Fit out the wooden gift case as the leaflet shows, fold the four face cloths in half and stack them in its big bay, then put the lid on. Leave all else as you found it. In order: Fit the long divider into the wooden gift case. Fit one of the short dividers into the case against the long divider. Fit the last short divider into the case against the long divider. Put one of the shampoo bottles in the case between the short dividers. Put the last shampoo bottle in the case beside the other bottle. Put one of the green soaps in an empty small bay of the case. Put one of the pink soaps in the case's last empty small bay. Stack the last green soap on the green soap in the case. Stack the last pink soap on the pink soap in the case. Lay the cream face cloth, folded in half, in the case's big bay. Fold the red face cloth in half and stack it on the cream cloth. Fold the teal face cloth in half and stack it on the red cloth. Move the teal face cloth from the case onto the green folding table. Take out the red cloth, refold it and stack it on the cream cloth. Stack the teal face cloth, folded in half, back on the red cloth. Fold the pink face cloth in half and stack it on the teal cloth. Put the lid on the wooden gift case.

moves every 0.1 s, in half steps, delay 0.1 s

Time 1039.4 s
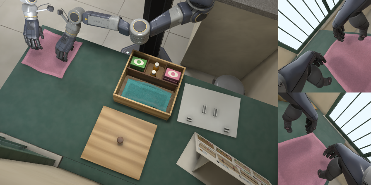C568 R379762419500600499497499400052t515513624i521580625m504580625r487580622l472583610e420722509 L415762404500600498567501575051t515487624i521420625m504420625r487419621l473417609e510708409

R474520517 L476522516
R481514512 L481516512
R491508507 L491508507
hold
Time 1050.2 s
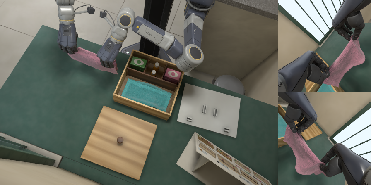C568 R442721382499600498499498400001t515531624i520547624m506547625r487547622l472549609e407688477 L479721369499600498564502576000t515468624i520454624m504454625r487453622l472451610e566694363

R570492467500498502500e494522411 L572492468
R570490465e498528403 L572492468
R570492465e506518406 L572492468498498500500
R570492465498498500500e513502417 L570492467
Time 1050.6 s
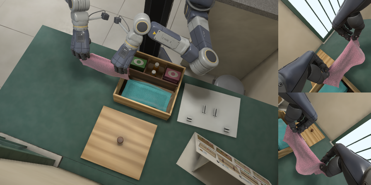C568 R457720374499600498500498400001t515531624i520547624m506547625r487547622l472549609e407692457 L494720361499600497564503577000t515468624i520454624m504454625r487453622l472451610e582696361

R570492469e521502416 L572492468
R571494472e525502416 L572492470
R573496474 L573496476
R575498480 L575498480
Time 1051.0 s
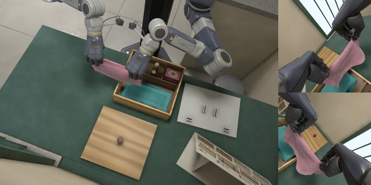C568 R472719367499600497501497400001t515531624i520547624m506547625r487547622l472549609e412691440 L509718354499600497563503577000t515468624i520454624m504454625r487453622l472451610e597699363

R576500484 L576500484502500498500
R576502486502500500500e539476440 L576502486
R574502488e542476442 L576502488
R572502488e544480446 L574502488
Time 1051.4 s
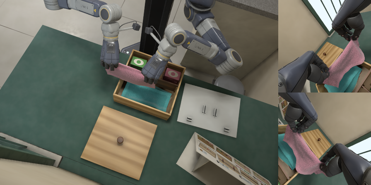C568 R489719363499600498501498400001t515531624i520547624m506547625r487547622l472549609e421686427 L526719351499600497563502577000t515468624i520454624m504454625r487453622l472451610e612705368

R570502489 L570502487
R563504491 L564502489502500498500e551516532
R553510492500500498500 L553510492
R541518494 L543518495
